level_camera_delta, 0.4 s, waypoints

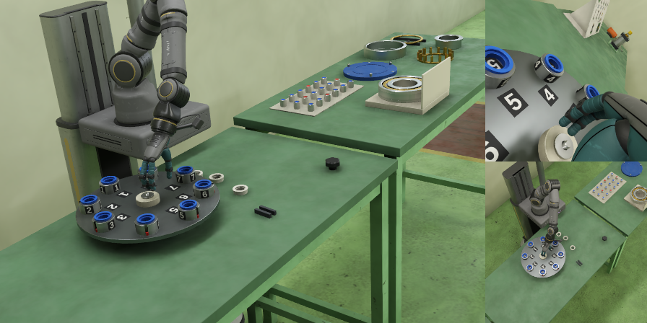R -267 682 1457, 0 100 0, -57 0 -82, 55, tips 12 6 105, 20 74 106, 5 73 105. Base. Camera 783, -4 41 91, 100 9 0

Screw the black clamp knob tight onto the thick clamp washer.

R611498549501440500504t500498500i500502500m500501500 B500500500
